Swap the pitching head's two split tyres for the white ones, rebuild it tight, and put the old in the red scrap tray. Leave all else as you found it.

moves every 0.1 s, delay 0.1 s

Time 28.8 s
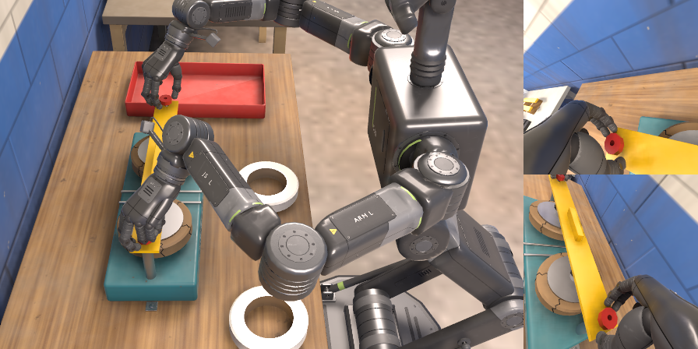C543 R449719553500600500429500429038t515520624i524573625m506573625r490540566l479539559e527685615 L453718440500600499571501571037t515480624i523427626m506427625r490460566l478461560e520682397

R505498480 L505499480
R491498494 L491499494
R477498519e493498493 L477499519e482496525
R485500533 L485500533e480495529
R504500529 L505500527
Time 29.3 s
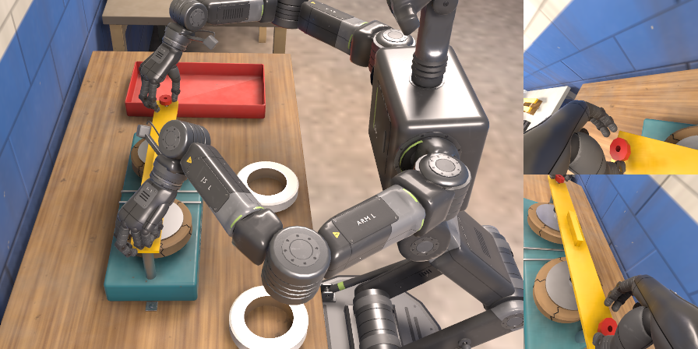C543 R445718553500600500429500430042t518516625i524573625m506573625r490540566l479539559e525684613 L449718440500600500571500570041t514483625i523427626m506427625r490460566l478461560e517681401

R527500502 L528499501
R537497476 L537497476
R522497464 L521498465
R500498471i500494499 L498499473m499506498
R474499499i500499500 L474499500m500501500
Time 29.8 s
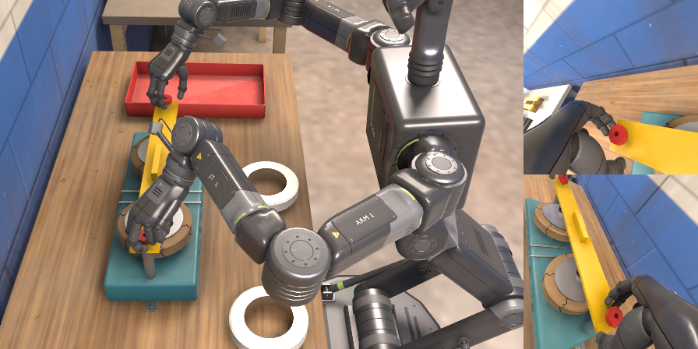C543 R453718549499600500429500429039t515520624i524574625m506574625r490540566l479539559e527684615 L457718436499600499571501571038t515480624i524426626m506426626r490460566l478461560e523682392

R464502524 L465500524
R482502534 L482500534e480496529
R506500526 L506500525e492497512
R530497500e518497517 L530498500e509499486
R537496475 L538497475
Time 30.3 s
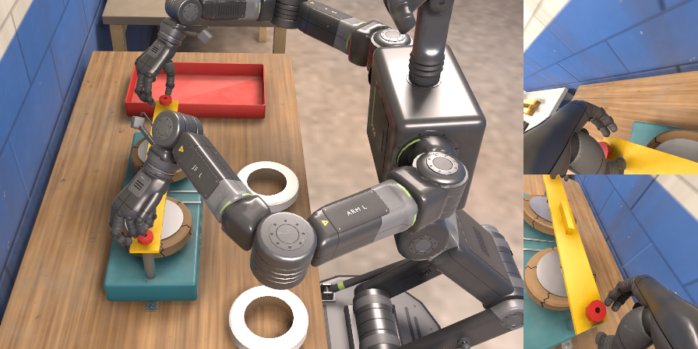C543 R446719558500600500429500430038t515520624i524573626m506573625r490540566l479539559e529685617 L450719446500600499571501571038t515480624i523427626m507427626r490460566l478461560e518681400

R522497464 L521498464
R498499473i500495499 L497500474m499505498
R473500500i500499500 L473499501m500501499
R464501524 L465500525
R482501534 L482500534
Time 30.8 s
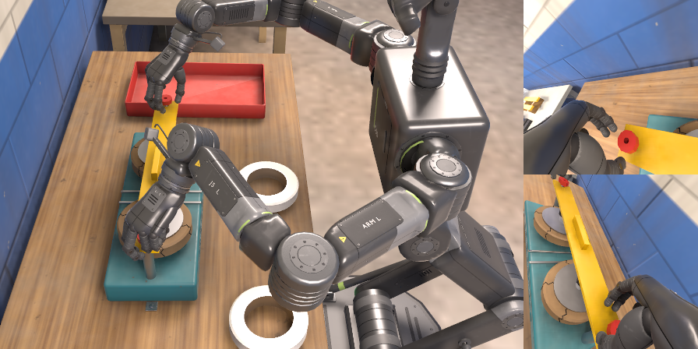C543 R448718549500600501429500429041t517517624i524573625m506573625r490540566l479539559e525685612 L452718437500600500571500571040t514482625i523427626m506427625r490460566l478461560e519682398

R505500527 L504499525
R518498503 L518498502e503498495
R517495483e502496502 L517497483e511498483
R509497479 L509499479
R503498488t500502500i500498499m500498500 Lt500497500i500504500m499500500
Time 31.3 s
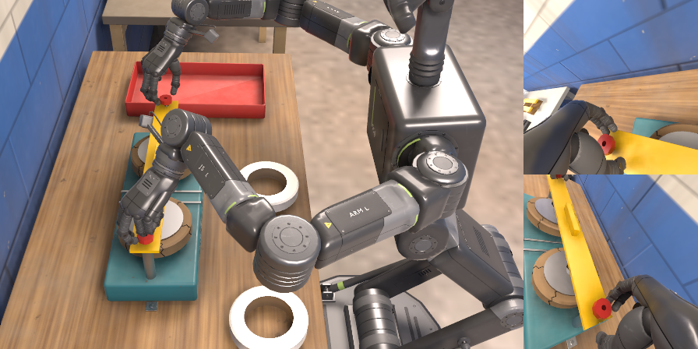C543 R449719554500600500429500429039t515520624i524574626m506573625r490540566l479539559e527684615 L453718441500600499571501571038t515480624i523427626m507426625r490460566l478461560e520681397

Rt500504500m500496500 Lt500495500i500506500
Rt500504500i500501500m500496500 Lt500495500i500506500m500499500
Rt500504500m500496500 Lt500495500i500506500
Rt500504500m500496500 L502498499t500496500i500506500
Rt500504500m500496500 Lt500499500i500502499
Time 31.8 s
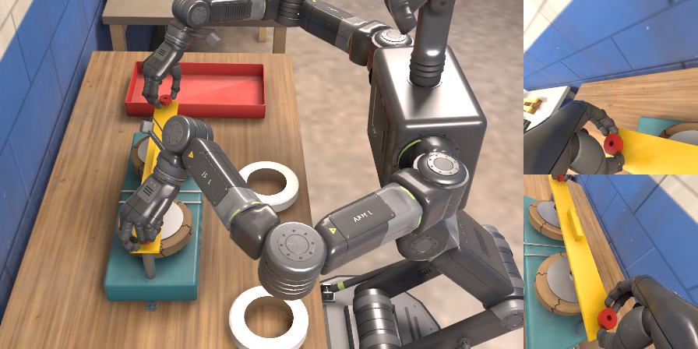C543 R449719553500600500429500429031t515525624i524574625m506568625r490540566l479539559e527684615 L453718440500600499571501571030t515474625i524433626m506425625r490460566l478461560e520681397

Rt500504500m500501500 Lt501490497i499507498m500505499r500499498l501500499
Rt501506499i500496500m500497499r500500499 Lt502480493i498511496m500510497r500500497l501500497
Rt501515496i499492499m500492497r500500497l500500498 Lt503474491i498515495m499512496r500500497
Rt502521493i499489498m500488496 Lt503477492i498516495r500500497l501500497
R501499499m500488495r500500497l501500497 Lt503484496i498514496m500503500r500500497
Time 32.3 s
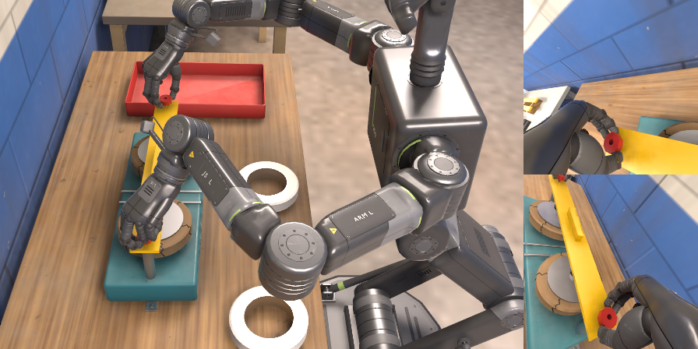C543 R449719553500600500429500429024t515529624i523570625m506567625r490540564l479539558e527684615 L453718440500600499571501571023t514471623i524433626m506432623r491460563l479461557e520681397

Rt502521493i499491498m499486495r500500497 Lr500500497l500500498
Rt501518494i499492498m499487495r500500497l501501498 Lr500500497l500500498
Rt501516495i499494498m500488496r500500497l500500498 Ll500500498
Rt501517495r500500497l500500498 Lr499499497l500499498
R501497499m500489497l500500498 L501498499
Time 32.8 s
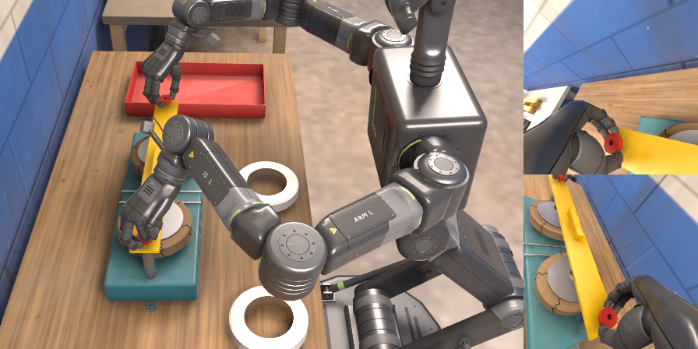C543 R449719553500600500429500429023t515529624i523568625m506566625r491540560l479539554e527684615 L453718440500600499571501571023t515472624i524434626m506432624r491460559l479461553e520681397

R501490499 L501491499
R501482498500501500500m499489496r499501498l500501498 L500482499t503483495r500499499l500499499
R496476497500504500500 L496476501500504500500
R489476494500508500500 L490477504500508500500
R474486488500512500500i500494499r500502499l500501499 L475487509500512500500m500503499r500499499l500499499
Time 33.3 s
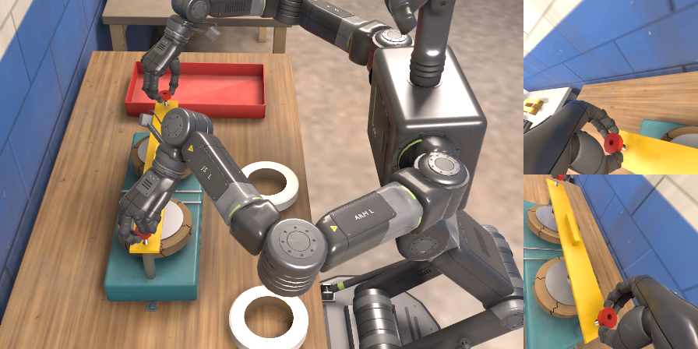C543 R448712552500600500427500432023t515529624i523568624m506566625r490541557l479540552e525681613 L452712440500600499573501569023t515471624i524433626m506432624r490459557l478459552e519678398

R461500482500514500500 L461501513500514500500
R457519480500516500500t501519494m500489495 L455519514500516500500t503482495i498514496m500504499r500498499e487506521
R459531482501517500500t502521493i499492498m500487495 L457531513500517500500t504479493i497516495m500505498
R465540484501517501500t502524492i499491498m500486495 L463539511500517501500t504477492i497517495m500506498
R469542485500516501500t502525491i498490498m500486494e482512471 L468543511500516501500t504476491i497518494m500507497
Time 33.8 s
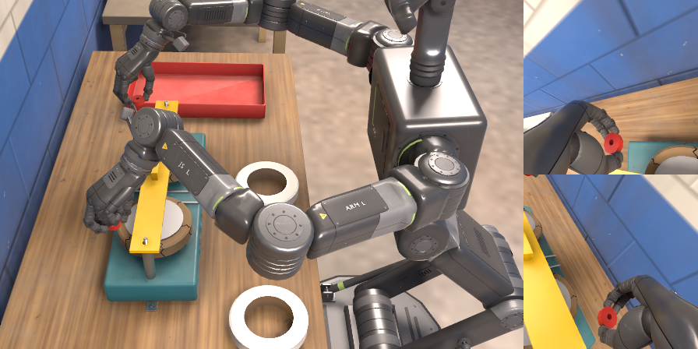C543 R429718545501600500412501452023t515529624i524568625m506566625r490542556l478541551e514683598 L433718447501600499588500548023t515471624i524433626m506433624r490457556l478458551e513682407

R470546486500516501500 L469546510500517501500
R469545487500516501500 L468546510500517501500
R469546487500517501500 L468546510501517501500
R471547487500517501500 L470547510501516501500e491521530
R475545489501515501500 L475544508500515501500
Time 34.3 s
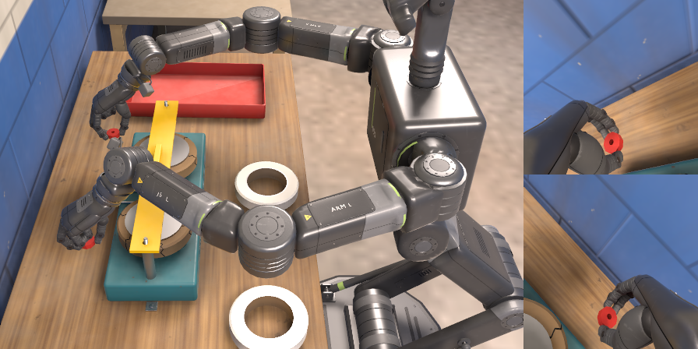C543 R414740538501600500403501478023t515530624i523568625m506566625r490543556l478541551e505691580 L417740452501600500597499522022t515471624i524433626m506433623r490457556l478458551e509693418

R481540491501513501500 L481540507500513501500
R489535495501511501500 L489534505500511501500
R495527498500508501500 L495528502500507501500
R500521500t501521493i499492498m500487495 L500520500500504501500
R501516500t500516495i500494499m500489496 L501516501t504484495i498515495m500503499
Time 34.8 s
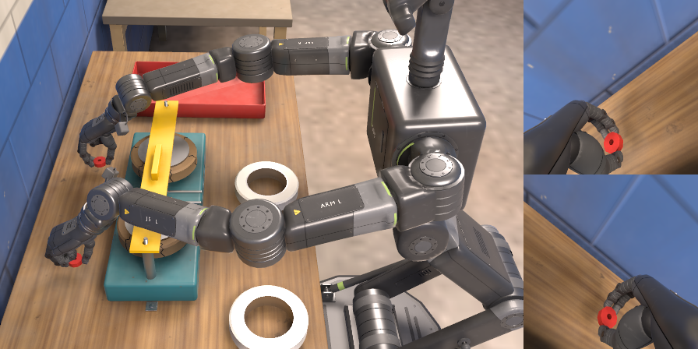C543 R406758535501600500400501496023t515530624i523568625m506566625r490543556l478541551e503698566 L409757454500600499600500505022t515471624i524433626m506433623r490457556l478458551e508700427

R502509500 L502509500m500502500
R502503500t500513497i499496499m500491497 Lt503488497i498511497
Rt500505499i499499500m500497499 Lt500495499i499503499m500501500
R502501500500501500500t501500500i500501500m500501500 Lt499500500i500499500m500500499
Rt500499500i500502500m500501500 L501499500t499500500i500498500m500499500
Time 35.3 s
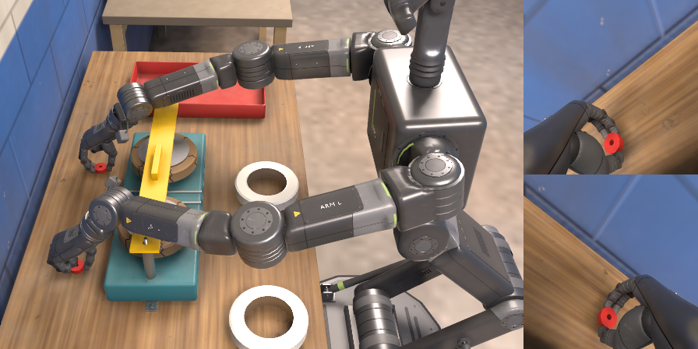C543 R406761535500600500400500496025t515528624i523569625m506567626r490543556l478541551e503700565 L410761454500600500600500504025t515472624i524433626m507432624r490457556l478458551e508702428

R502501500500500500500t500499500i500502500m500502500 Lt500501500i500498500m500498500
Rt500498500i500503500m500502500 Lt500501500i500498500m500497500
Rt500493500i500505500m500506500r500499501l500499501 Lt500506500i500493500m500494500r500501501l500501501
Rt500489500i500506500m500509500r500497503l501498503 Lt500508500i499491500m500493501r500501502l500500503
Rt500488500m500509500r500498506l500498505 Li499492499r500502506l500501504
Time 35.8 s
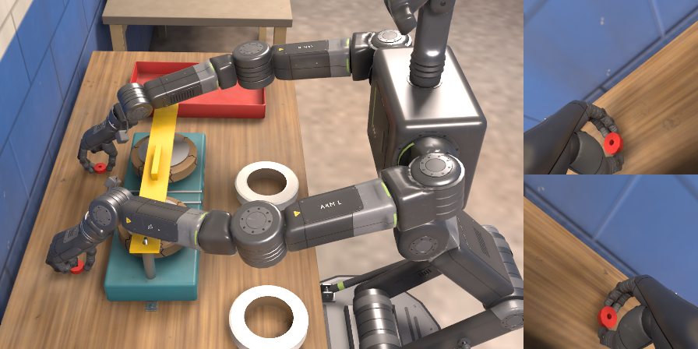C543 R406761535500600500400500496033t515525624i523574625m506571625r490542557l478541551e503700565 L409761454500600500600500504034t515477624i524427626m507427624r490457556l478458551e508702428

R502500501t501490500i500503500l500499503 Li499495499m500499501r500501504l501502506
Rt501493500r500500503l500500502 Li500499500r500501507
Rr500500502l501500502 Li500502500r500501505l500500502
R502500501t500502500i501500500m500501500r500500504l501500504 L502498501i500503500r500501503l500500502
Rt500513499i500495499m500496499r500500502l501500502 Lr500500501
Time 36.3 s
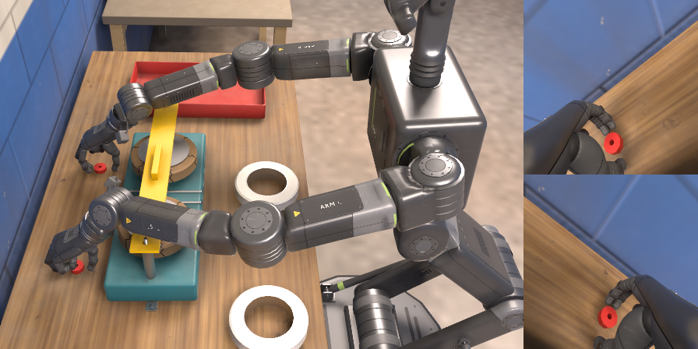C543 R406761535500600500400500496049t516513624i523577625m506578625r490540563l479539557e503700565 L410761454500600500600500504043t515481624i523423625m507424625r490460565l478460558e508702428

Rt501523497i499490499m500491498r500501498l500501499
Rt502528494i499488498m500488497r500500497l501500497 L501499500l501501501
Rt499493501i500504501m500502501r500500502l500500502
Rt499485502i501506501r500500502l500499502
Rt499484502i501507501m500507502r500500502
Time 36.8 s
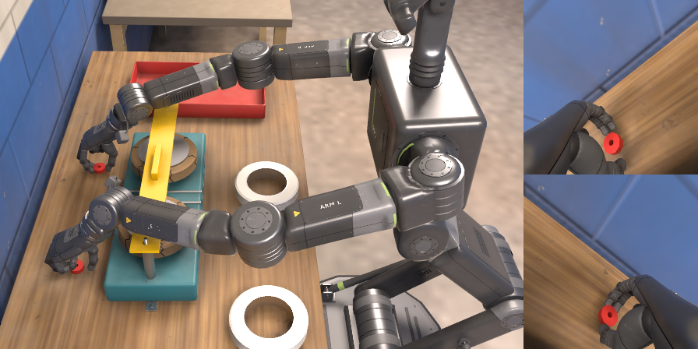C543 R406761535500600500400500496031t515526623i523571625m506572624r490540564l479539558e503700565 L410761454500600500600500504042t515482624i523424625m507424625r490460566l479461560e508702428

Rt500489501i500506501m500502501r500500501l500500501
R502494500t500488500i500508500m500504500 L501492500t500507500i500494500m500494500
R502482501t500484500i500513500m500510500 L502480500t500512500i500489500m500488500
R503466501t500487500i500516499m500515500 L503465500t500514500i500487500m500487500
R506452502t500495500i500508500m500510500e499474516 L507453498
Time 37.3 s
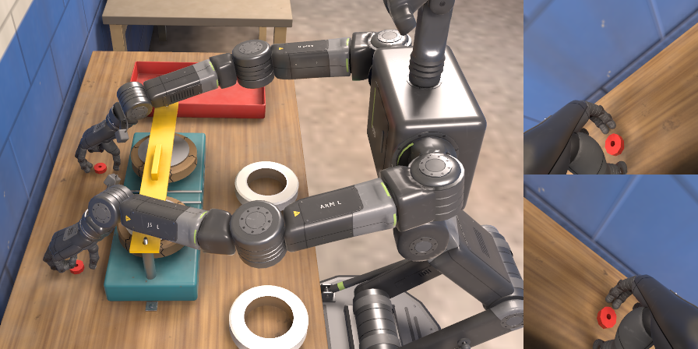C543 R406757535500600500400500497065t515504624i524586626m506583625r490540566l479539559e503697568 L409756454500600500600500504059t515490624i523416625m507416625r490460566l479461560e508699426

R513446504t500501500i500501500 L513448497e502475479
R520445508 L519446494e506474472
R527449510 L527449492e509477467
R532452513 L533452491e513480464
R537456514 L538456489
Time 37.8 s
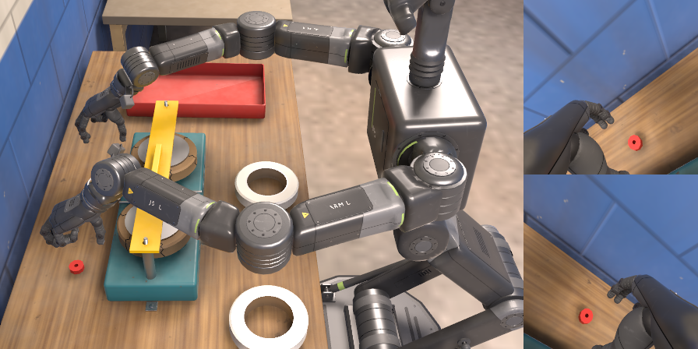C543 R414733538499600500400499497072t515503624i524590625m506590625r490540566l479539559e507683584 L418732452499600500600501504072t515497624i523410625m507410625r490460566l479461560e512688410

R540458516 L541458488
R543461517500500499500 L544461487
R545464518 L546465487
R547472519e525488536 L548473486
R548483519e527491535 L549484485e527494468
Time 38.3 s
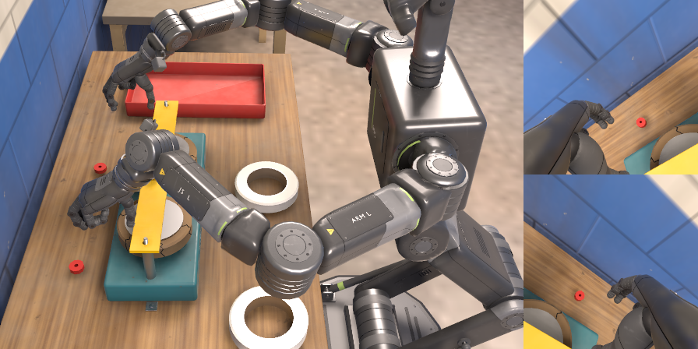C543 R434714546499600500400499497072t515503624i524590625m506590625r490540566l479539559e517676603 L438714446499600500600501504072t515497624i523410625m507410625r490460566l479461560e522681393

R541498517 L542498487e525500472
R530510512 L530510491e519505480
R516520507 L516521496e510509490
R506521502 L505521498
R501520500 L501520499
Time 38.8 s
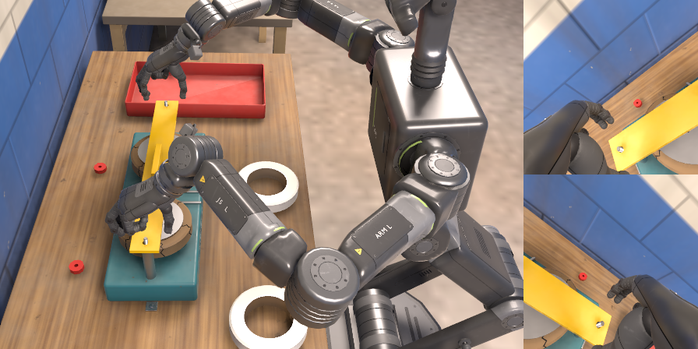C543 R449717552500600500400500497072t515503624i524590625m506590625r490540566l479539559e525677613 L453716441499600500600501504072t515497624i523410625m507410625r490460566l479461560e530683384

R501520500 L501520500
R501515501t500505500i500495500m500495500 L502514500500501500500t500494500i500507500m500505500
R502507501500501500500 L502507500
Rt500505500i500495500m500495500 Lt500494500i500506500m500505500
R501499500500500500500t500504500i500495500m500495500 Lt500495500i500506500m500505500
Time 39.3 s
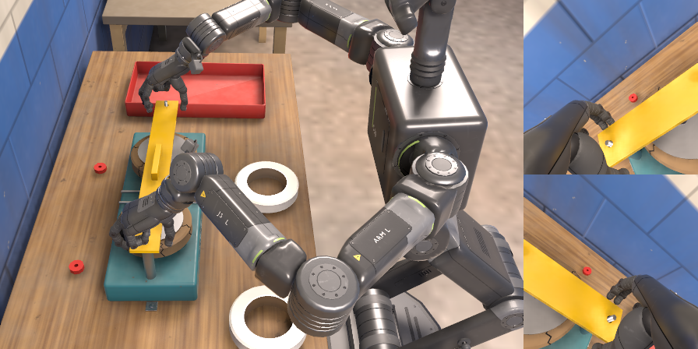C543 R449724552500600500400500497064t515507624i524586625m506586625r490540566l479539559e525680613 L453723441500600500600500503062t515492624i523416625m507414625r490460566l479461560e531686384

Rt500504500i500495500m500495500 Lt500495500i500501500m500505500
Rt500504500i500495500m500495500 Lt500496500i500499500m500505500
Rt500504500i500495500m500495500 Lt500496500m500505500
Rt500499500i500499500m500501500 Li500502500m500501500
Rt500506500i500498500m500498500 Lt501491499i500506500m500504499r500500498l500499498
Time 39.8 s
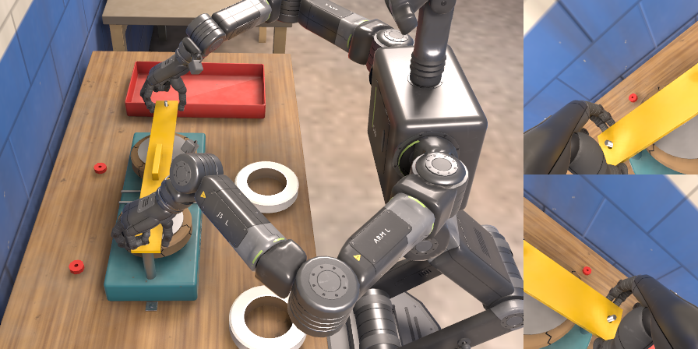C543 R449724552500600500400500497054t515511624i524580626m506580625r490540566l479539559e525680613 L453723441500600500600500503054t515487624i523417625m507419625r490460566l479461560e531686384

Rt501513499i499495500m500494499r500500497l501500498 Lt501484498i500509499m500507498r500500497l500500497
Rt501518498i499491499m500491498 Lt501483498i499508500m499509498l501500497
Rr500500497l501500497 Lt501482497i499509499m499510498r500500497l501500497
Rt501518498i499489499m500490498r500500497 Lr500500497
Ri499490499r500500497l501500497 Ll500500498
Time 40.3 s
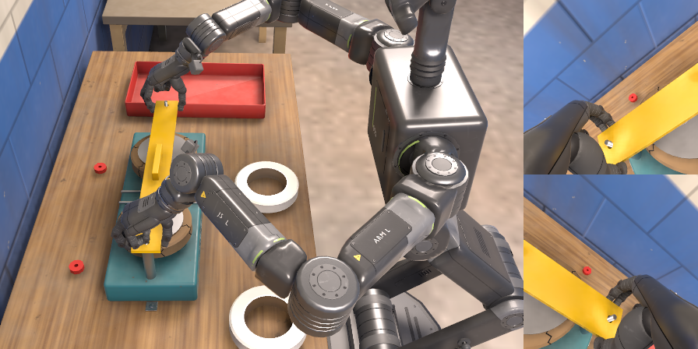C543 R449724552500600500400500497051t515513625i524579626m507580625r490540562l479539556e525680613 L453724441500600500600500503051t515486624i523420625m506420625r491460561l479461555e531686384

R501499500t501518497r500500497 Lr499500497l500500498
Rr500500497l500500498
Lr500499497l500499498
Rr499501498l500501498
R501499501
L501498500r499499499l500499499
R501495500r500501499l500501499 L501495500
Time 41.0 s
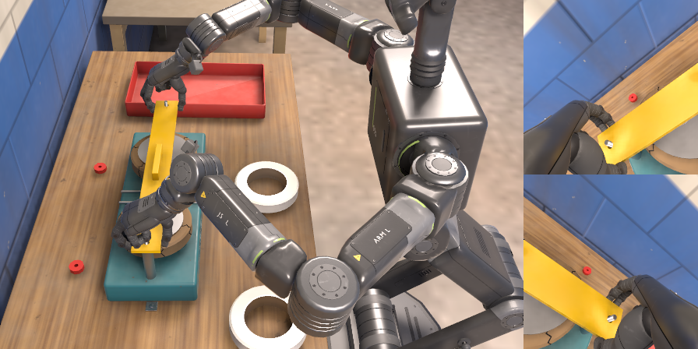C543 R449724552500600500400500497051t515513624i524579626m507579625r490541558l479540552e525680613 L453724441500600500600500503051t515486624i523420625m506420625r490459557l479459552e531686384

R501491500 L501491500
R501486500 L501485500m500510498r500498499l500499499
R501483500r500501499l500501499 L501482500
R501480500 L501480500
R501479500 L501480500
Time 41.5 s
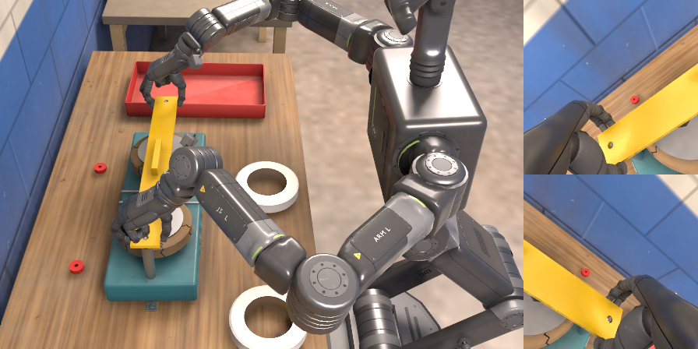C543 R449719552500600500400500497051t515513624i524579626m507579625r490542556l478542551e525678613 L453718441500600500600500503051t515486624i523420625m506420625r490457556l478458551e531684384

R501485500 L501486500
hold
hold
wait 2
R497491500 L497490500
R490485500 L490485500
